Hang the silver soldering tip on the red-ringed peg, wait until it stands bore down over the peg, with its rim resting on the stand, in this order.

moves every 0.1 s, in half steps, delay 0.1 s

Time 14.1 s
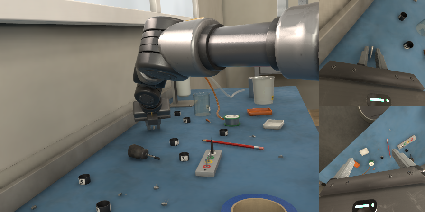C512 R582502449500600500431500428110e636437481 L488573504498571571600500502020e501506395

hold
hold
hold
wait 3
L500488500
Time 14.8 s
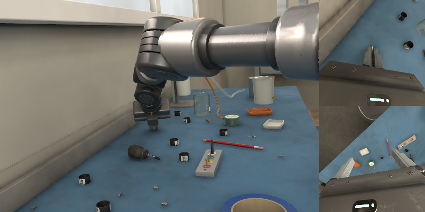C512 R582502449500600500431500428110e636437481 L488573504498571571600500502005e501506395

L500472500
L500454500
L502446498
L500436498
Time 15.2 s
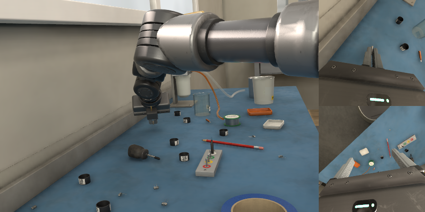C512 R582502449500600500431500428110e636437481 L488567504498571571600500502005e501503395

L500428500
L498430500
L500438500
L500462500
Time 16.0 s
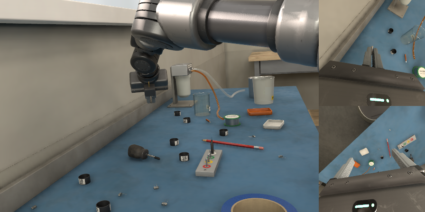C512 R582502449500600500431500428110e636437481 L488551504498571571600500502005e501492394

L515516437475476485500
L520518413465468477500
L522520405461466476500e499462486
L524520403459466472500
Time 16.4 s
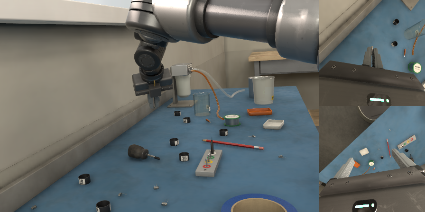C512 R582502449500600500431500428110e636437482 L491553492496581558598492518005e500488391

L526520403459464472500
L528518405461464470500
L528514405461464470500
L530512403463464468500
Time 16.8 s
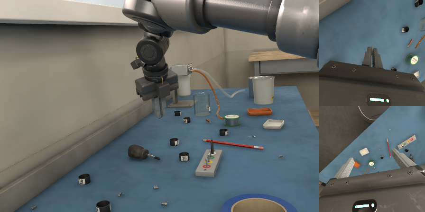C512 R582502449500600500431500428110e636437482 L495557474502594534588482545005e499483388

L530510405463464468500
L530510405465464467500e489490484
L534508406464466466500e489484478
L534504406464464466500e483484467
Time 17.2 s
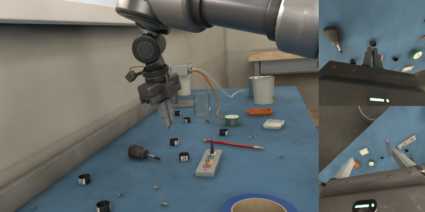C512 R581502449500600500431500428110e636437482 L501559455516598513569479569005e497483385

L534502406466464463500e478490465
L532500409468464463500e470498453
L534500406468464461500e466504445
L534496408468464461500e459516436
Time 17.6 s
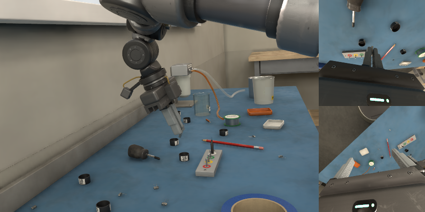C512 R582502449500600500431500428110e636437482 L507560437538593499545483588005e492480378

L534494410470464461500e457522428
L534492414472464463500e456526420
L533494419474468465500e458534418
L527492433481474471500e467536427
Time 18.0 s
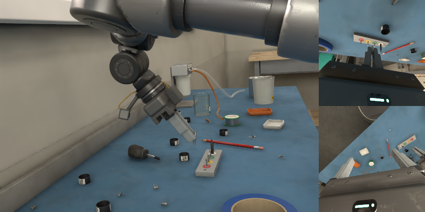C512 R582502449500600500431500428110e636437482 L514559420560580494519493598005e484484364

L522494449485480477500e473534439
L513494471491488484500e486518465
Le493508484
hold
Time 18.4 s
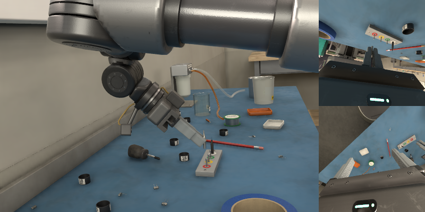C512 R581502449500600500431500428110e636437482 L517558411571570495507500600005e478490352

hold
L500500500
L500508500
L502518502500500502500
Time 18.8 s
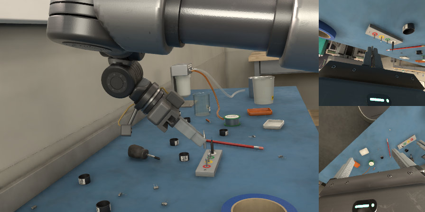C512 R582502449500600500431500428110e636437482 L517558411571570495507500600005e478490352

L502526502
L502524502
L502518500
L500510500
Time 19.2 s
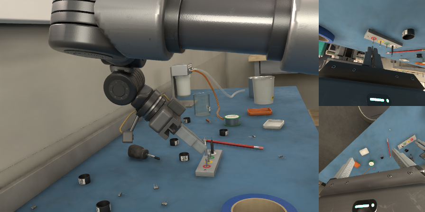C512 R582502449500600500431500428110e636437482 L517562411570571495507500600005e478492352

L500504500
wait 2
L500500500502500502500
L500502500
L500504500
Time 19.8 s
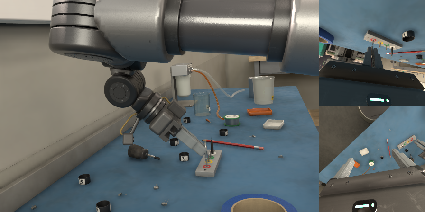C512 R582502449500600500431500428110e636437482 L517563411570571495507500600005e478493352

L502508500
L502510500
L500514500
L500518500
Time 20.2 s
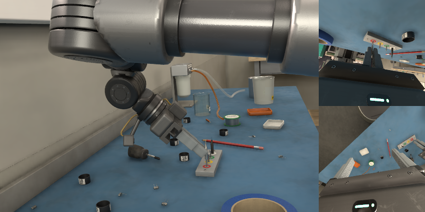C512 R582502449500600500431500428110e636437482 L517564411570571496507499600005e478494352

L500518500
L500514500
L500512500
hold
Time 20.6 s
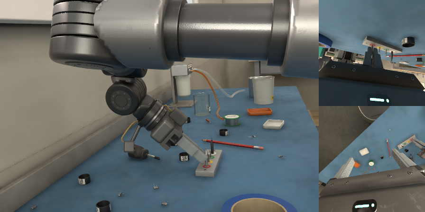C512 R582502449500600500431500428110e636437482 L517568411570571496507499600005e478496353

L500504500
hold
hold
L500502500500500500514
L500502500500500500510
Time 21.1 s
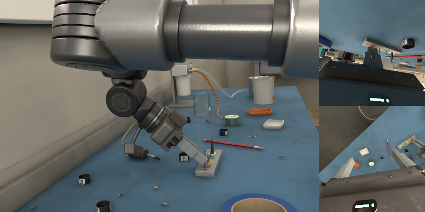C512 R582502449500600500431500428110e636437482 L517568411570571496507499600005e478497353

hold
hold
L498492500
L494480500
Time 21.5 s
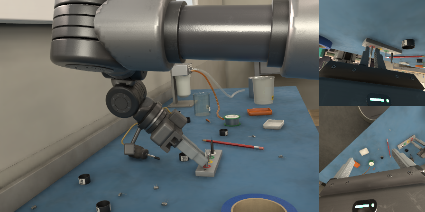C512 R582502449500600500431500428110e636437482 L517568411570571496507499600015e478497353

L488464501
L484452501
L482440501
L478432501
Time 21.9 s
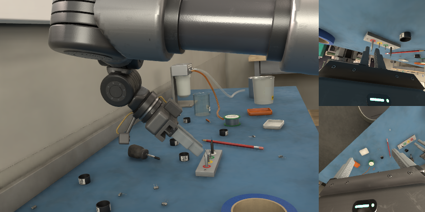C512 R582502449500600500431500428110e636437482 L515561411570571496507499600015e478493352

L478430503498500500540e514440503
L478432503500500500540e518436505
L486450501500500500540e516448503
L492474500500500500537
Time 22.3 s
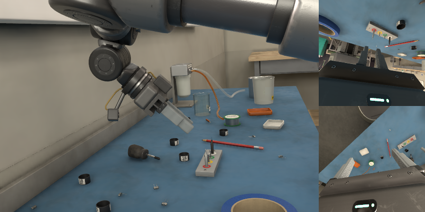C512 R582502449500600500431500428110e636437481 L510548412570571496506499600030e481482353

hold
hold
L500500500
hold
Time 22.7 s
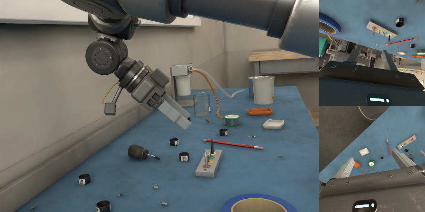C512 R581502449500600500431500428110e636437481 L510546412570571496506499600059e482478353

hold
hold
hold
hold
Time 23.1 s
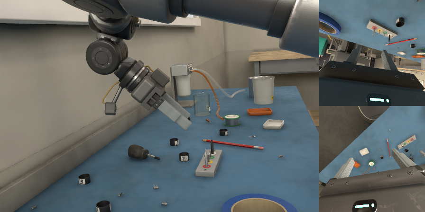C512 R582502449500600500431500428110e636437481 L510546412570571496506499600059e482478353

hold
hold
hold
hold
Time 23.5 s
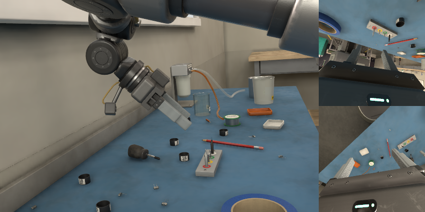C512 R582502449500600500431500428110e636437482 L510546412570571496506499600059e482478353

done
